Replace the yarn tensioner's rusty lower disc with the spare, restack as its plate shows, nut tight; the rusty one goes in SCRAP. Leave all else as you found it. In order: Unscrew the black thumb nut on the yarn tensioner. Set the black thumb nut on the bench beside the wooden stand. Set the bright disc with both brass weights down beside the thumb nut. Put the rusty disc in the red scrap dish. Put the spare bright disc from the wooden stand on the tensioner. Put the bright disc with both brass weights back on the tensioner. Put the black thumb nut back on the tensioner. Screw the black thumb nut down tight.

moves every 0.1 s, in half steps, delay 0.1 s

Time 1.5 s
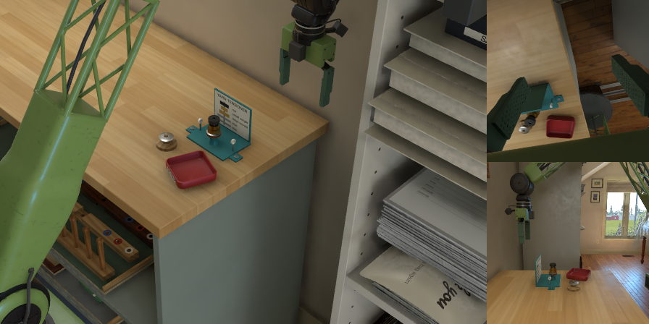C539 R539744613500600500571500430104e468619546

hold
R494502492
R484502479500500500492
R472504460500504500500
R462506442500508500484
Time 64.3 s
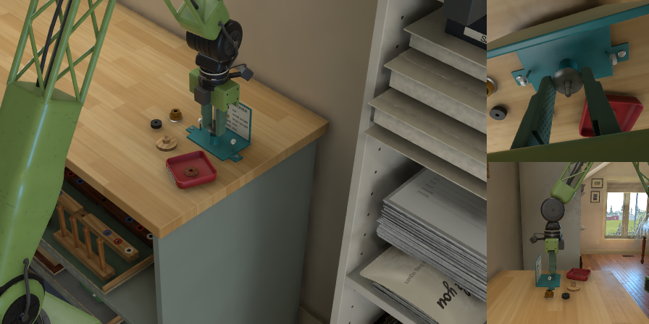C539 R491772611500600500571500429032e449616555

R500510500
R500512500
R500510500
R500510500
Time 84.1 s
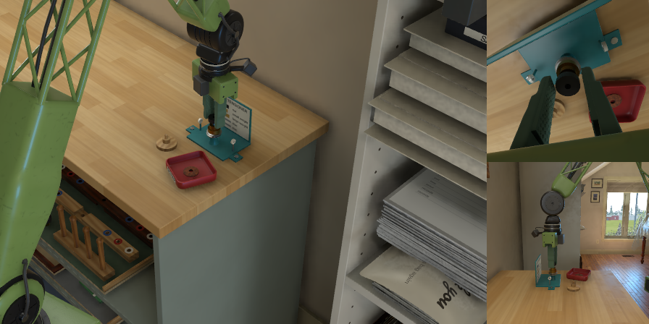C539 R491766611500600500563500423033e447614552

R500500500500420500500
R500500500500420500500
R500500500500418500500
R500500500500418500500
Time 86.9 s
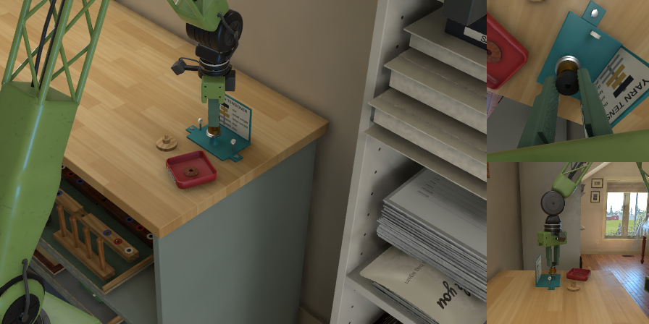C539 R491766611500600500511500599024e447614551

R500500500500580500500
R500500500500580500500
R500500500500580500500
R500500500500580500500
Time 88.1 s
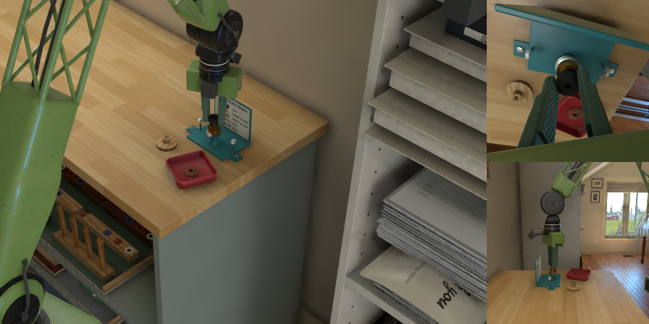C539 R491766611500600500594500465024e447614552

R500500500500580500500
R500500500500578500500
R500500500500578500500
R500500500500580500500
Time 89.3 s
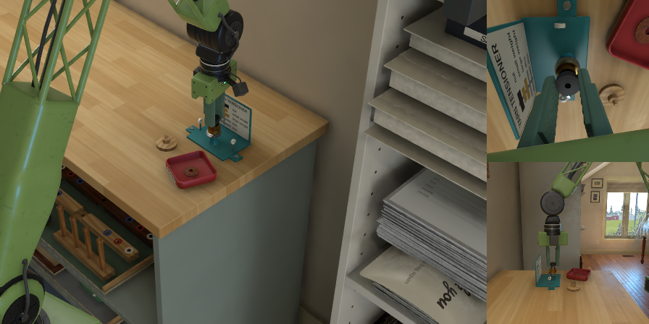C539 R491766611500600500442500418024e447614552

R500500500500580500500
R500500500500580500500
R500500500500580500500
R500500500500580500500
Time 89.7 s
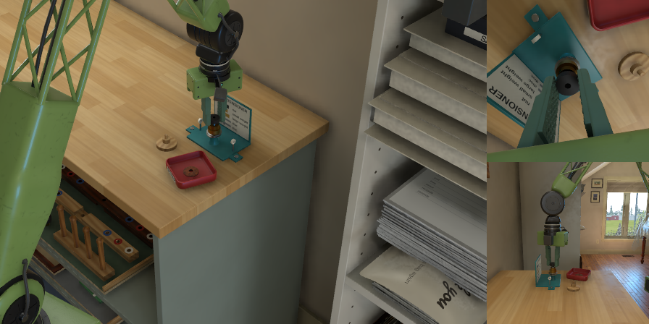C539 R491766611500600500406500465024e447614552

R500500500500580500500
R500500500500580500500
R500500500500578500500
R500500500500560500500
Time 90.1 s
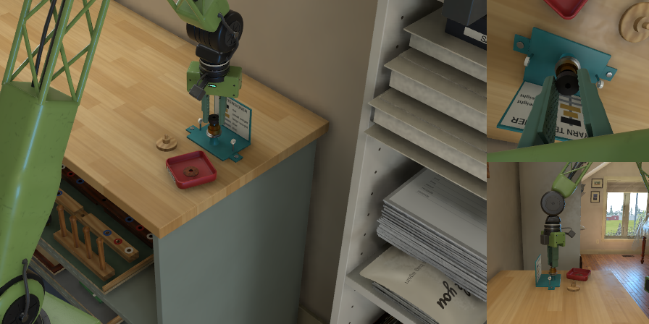C539 R491766611500600500403500525024e447614552

R500500500500530500500
hold
hold
R500500500500494500510
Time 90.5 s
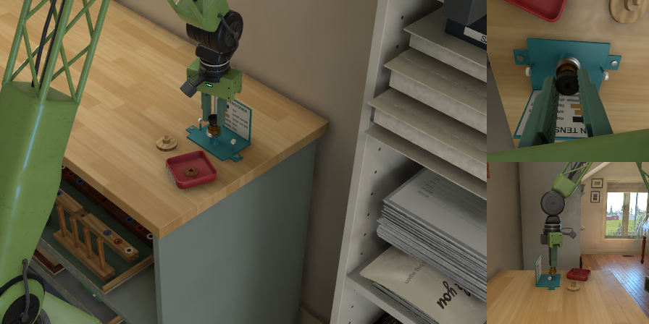C539 R491766611500600500410500545024e447614552

R500500500500486500509
R500500500500460500500
R500500500500432500500
R500500500500420500500
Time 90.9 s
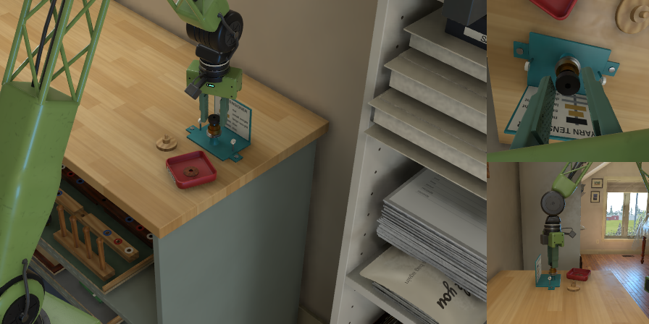C539 R491766611500600500403500524033e447614552

R500500500500418500500
R500500500500418500500
R500500500500418500500
R500500500500418500500
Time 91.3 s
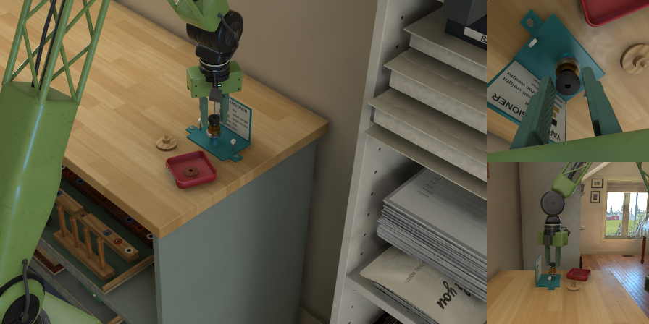C539 R491766611500600500407500462033e447614552

R500500500500420500500
R500500500500420500500
R500500500500418500500
R500500500500418500500
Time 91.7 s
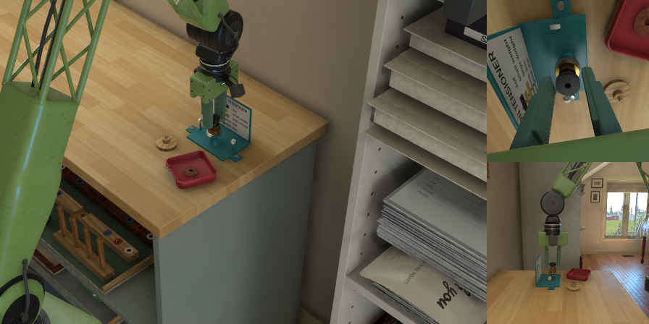C539 R491766611500600500446500416033e447614552

R500500500500418500500
R500500500500418500500
R500500500500418500500
R500500500500418500500
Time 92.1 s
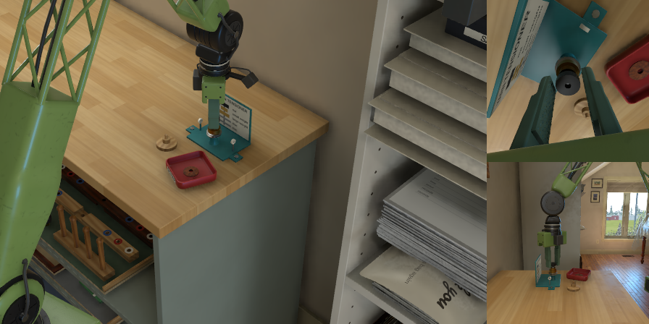C539 R491766611500600500506500400033e447614552

R500500500500420500500
R500500500500420500500
R500500500500418500500
R500500500500418500500
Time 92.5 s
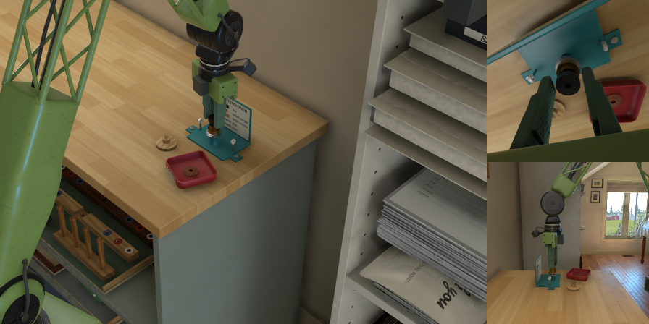C539 R491766611500600500563500422033e447614552

R500500500500418500500
R500500500500418500500
R500500500500418500500
R500500500500418500500
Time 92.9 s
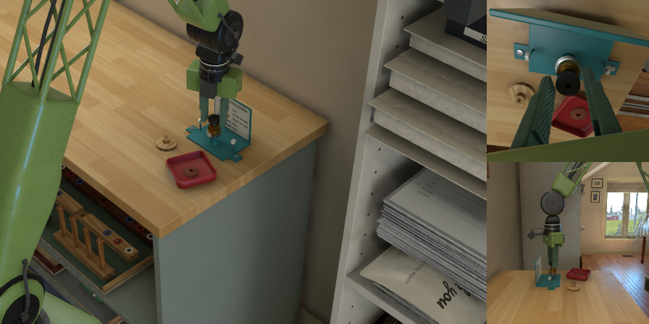C539 R491766611500600500597500474033e447614552

R500500500500418500500
R500500500500420500500
R500500500500420500500
R501500499500418500500
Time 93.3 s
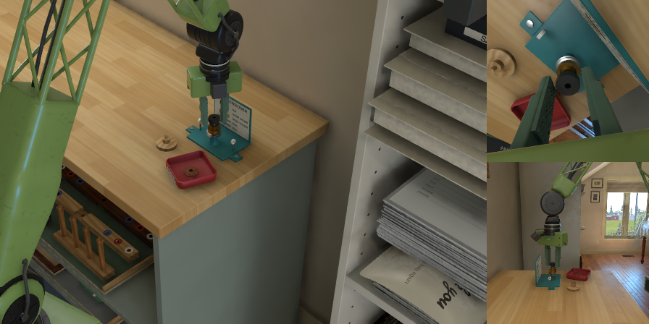C539 R491766611500600500594500535033e447614552

R500500500500418500500
R500500500500418500500
R500500500500418500500
R500500500500418500500
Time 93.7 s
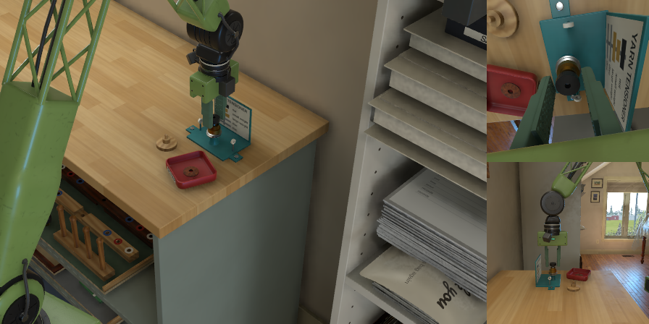C539 R491766611500600500555500583033e447614552

R500500500500418500500
R500500500500418500500
R500500500500420500500
R500500500500420500500
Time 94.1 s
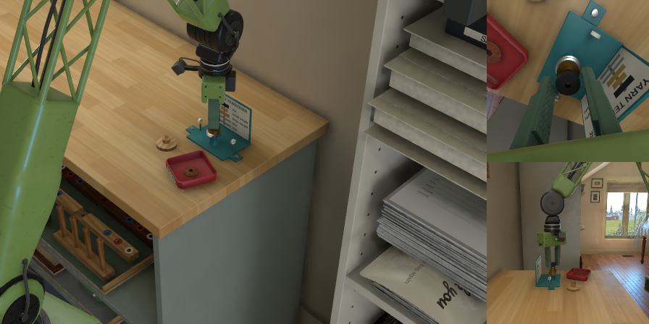C539 R491766611500600500496500600033e447614552

R500500500500418500500
R500500500500418500500
R500500500501434501484
R500500500501464501500
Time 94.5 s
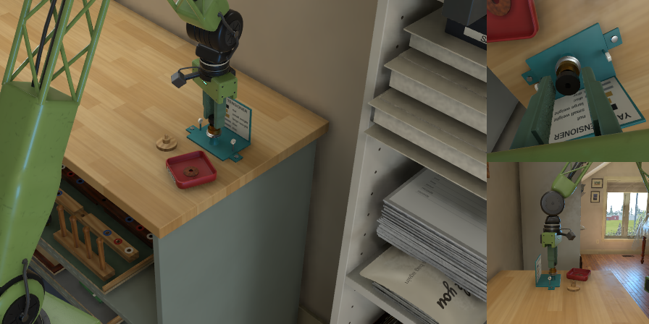C539 R491766611500600500440500580033e447614552

R500500500500504500500
R500500500500546500500
R500500500500572500500
R500498500500580500500
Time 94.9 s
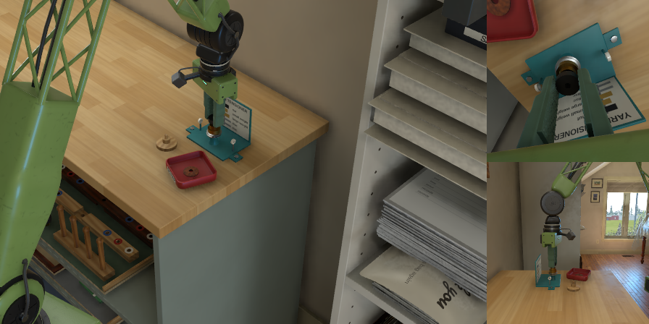C539 R491766611500600500451500587025e447614552

R500498500500580500490
R500498500500580500500
R500498500500580500500
R500498500500580500500
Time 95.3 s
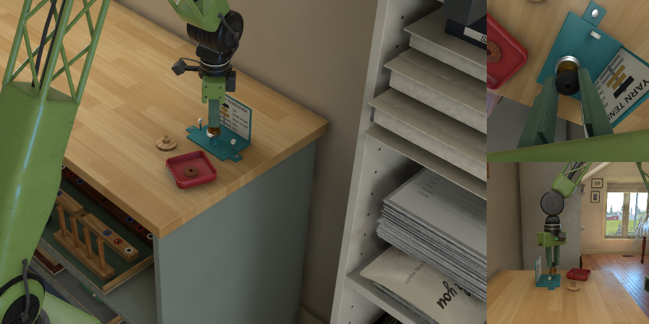C539 R491766611500600500510500599025e447614552

R500498500500580500500
R500498500500578500500
R500498500500578500500
R500498500500580500500
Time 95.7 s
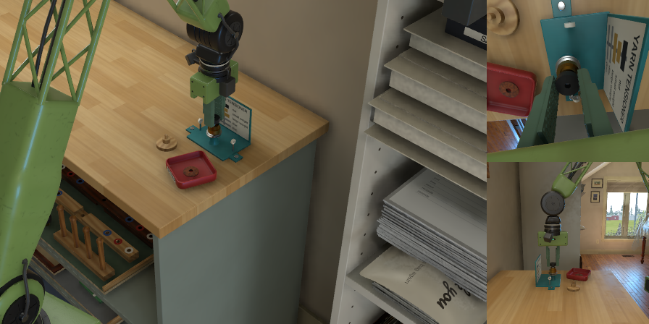C539 R491766611500600500565500576025e447614552

R500498500500580500500
R500498500500580500500
R500498500500580500500
R500498500500580500500
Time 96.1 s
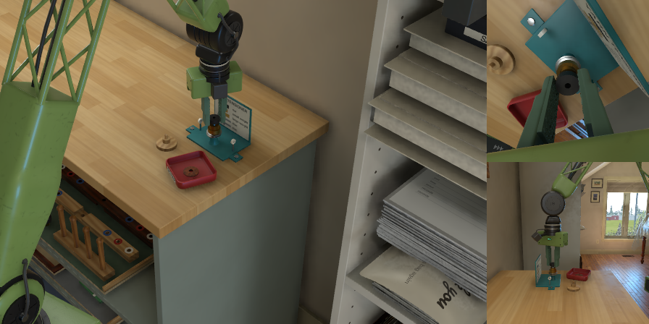C539 R491766611500600500597500525025e447614552

R500498500500580500500
R500498500500580500500
R500498500500578500500
R500498500500578500500
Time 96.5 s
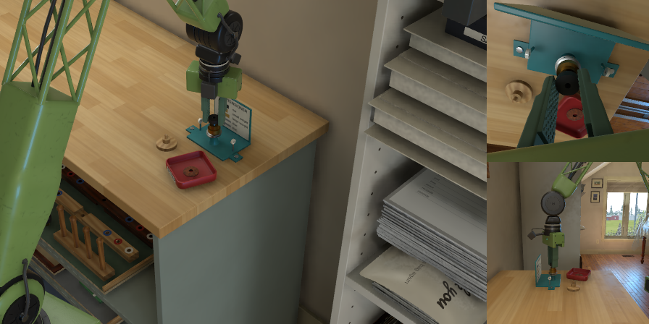C539 R491766611500600500594500465025e447614552

R500498500500580500500
R500498500500580500500
R500498500500580500500
R500498500500580500500
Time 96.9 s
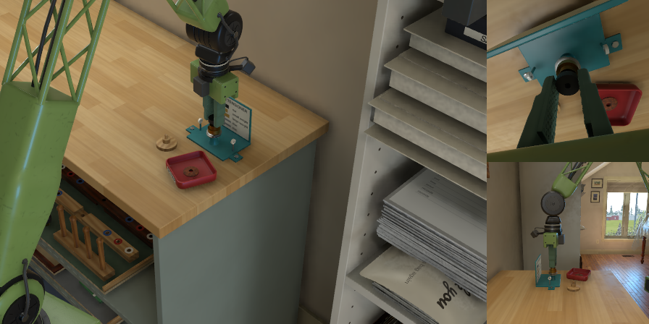C539 R491766611500600500557500418025e447614552

R500498500500580500500
R500498500500580500500
R500498500500580500500
R500498500500578500500
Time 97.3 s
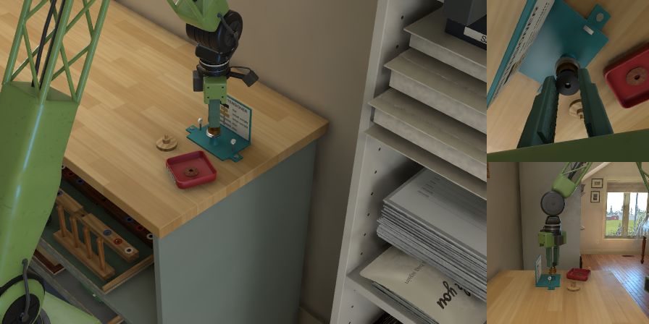C539 R491766611500600500500500400025e447614552

R500498500500578500500
R500498500500580500500
R501498499500580500500
R501498499500580500500
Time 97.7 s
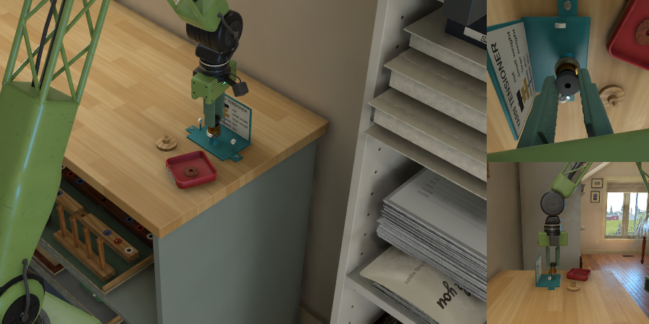C539 R491766611500600500443500418025e447614552

R500498500500580500500
R500498500500580500500
R500498500500580500500
R501498499500580500500
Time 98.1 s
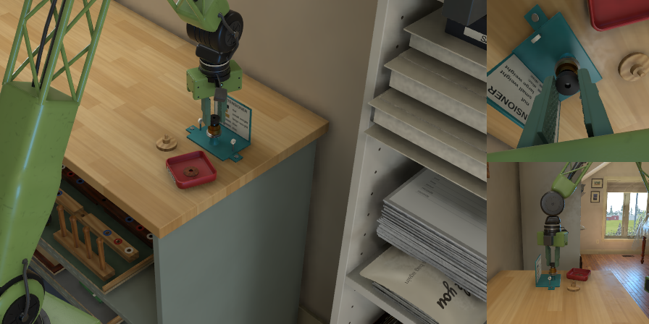C539 R491766611500600500406500465025e447614552

R501498499500578500500
R500498500500578500500
R500498500500580500500
R500498500500562500500
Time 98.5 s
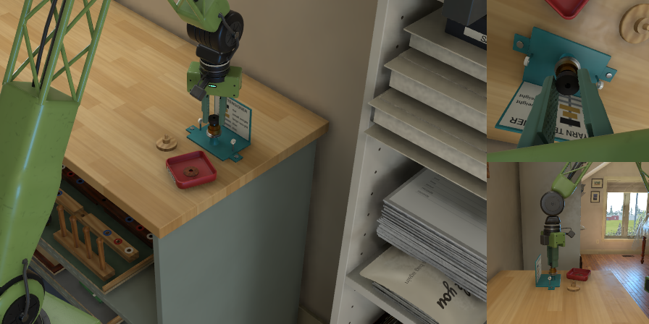C539 R491766611500600500403500524025e447614552

R501498499500530500500
hold
hold
R500498500500494500510
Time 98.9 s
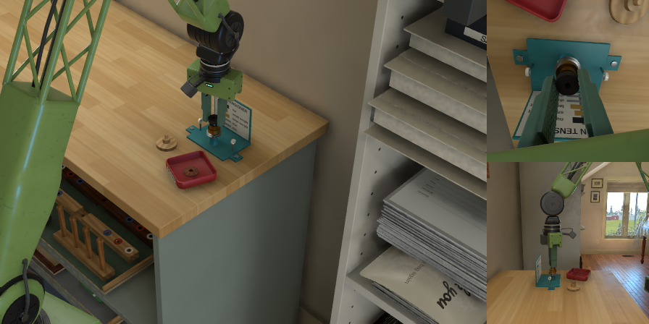C539 R491766611499600500410500544025e447614552

R500498500500484500508
R500498500500458500500
R500500500500432500500
R500502500500420500500
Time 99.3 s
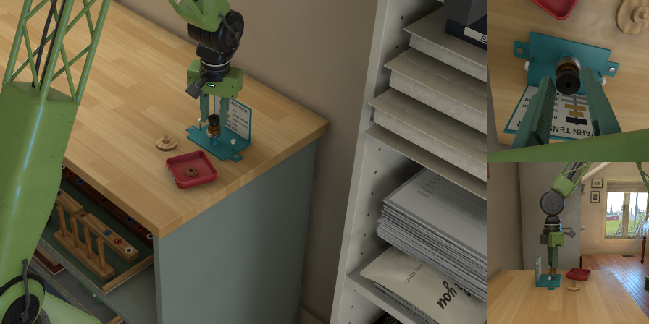C539 R491766611499600500403499523033e447614552

R500500500501418499500
R500500500501420499500
R499500499500420500500
R500502500500418500500
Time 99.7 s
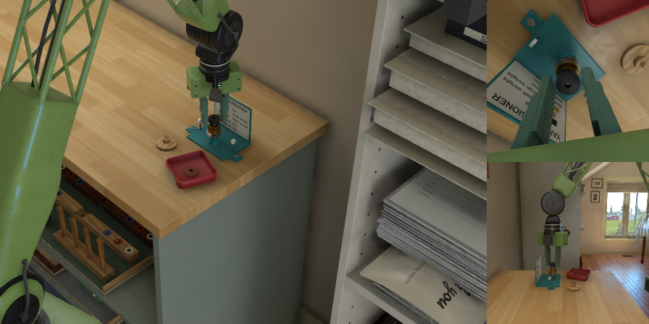C539 R491766611500600500407500462033e447614552

R500500500500418500500
R500498500500418500500
R500500500500418500500
R500500500500420500500
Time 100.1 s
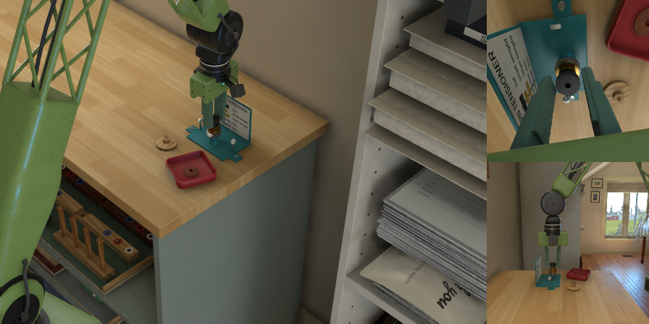C539 R491766611500600500447500415033e447614552

R500500500500420500500
R500500500500418500500
R500500500500418500500
R500500500500418500500
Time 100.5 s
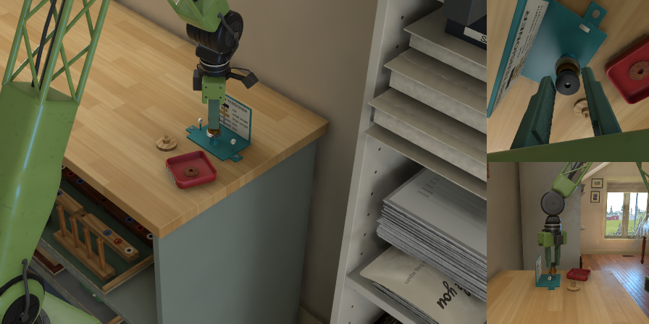C539 R491766611500600500506500400033e447614552

R500500500500418500500
R500500500500418500500
R500500500500420500500
R500500500500420500500
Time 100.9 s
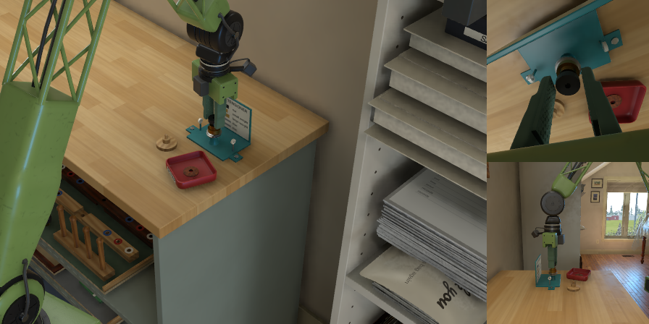C539 R491766611500600500564500423033e447614552

R500500500500418500500
R500500500500418500500
R500500500500418500500
R500500500500418500500
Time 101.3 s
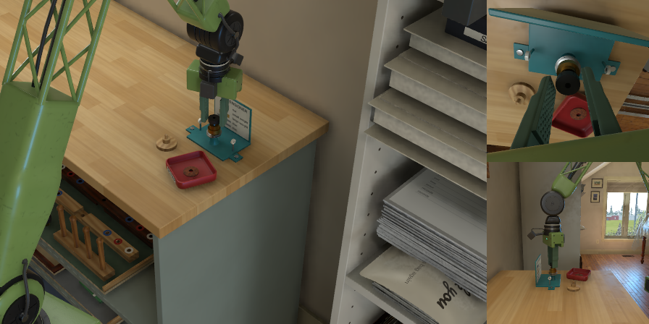C539 R491766611500600500597500474033e447614552

R500500500500418500500
R500500500500420500500
R500500500500420500500
R500500500501418499500
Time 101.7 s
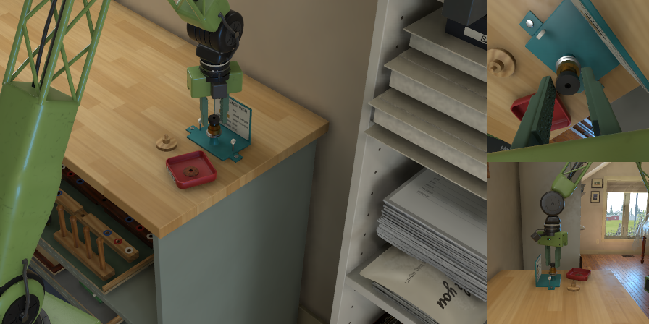C539 R491766611500600500594500535033e447614552

R500500500501418499500
R500500500500418500500
R500500500500418500500
R500500500500420500500
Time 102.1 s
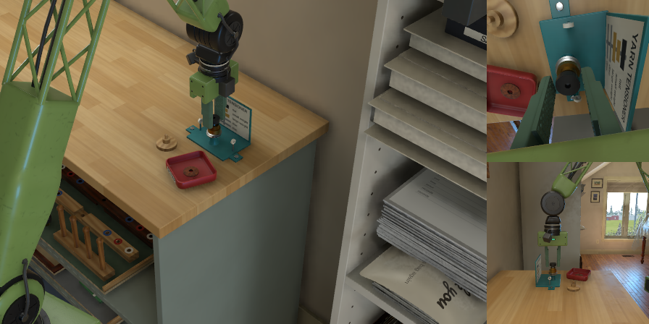C539 R491766612500600500555500583033e447614552

R500500500500420500500
R500500500500418500500
R501500499500418500500
R500500500500418500500
